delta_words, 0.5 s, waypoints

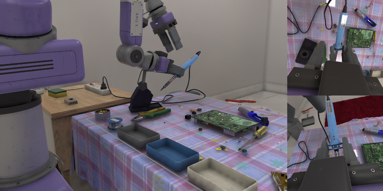R 119 149 938, 74 35 57, 61 -1 -79, 35. L 113 62 979, 41 91 1, 47 -20 -86, 50. Camera 317, -1 25 97, 100 4 0

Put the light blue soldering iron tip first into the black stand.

R left 20 up 8 near 4 tipaway 3 cw 2 tipright 3 close 11 L right 16 down 2 near 6 cw 1 tipright 2
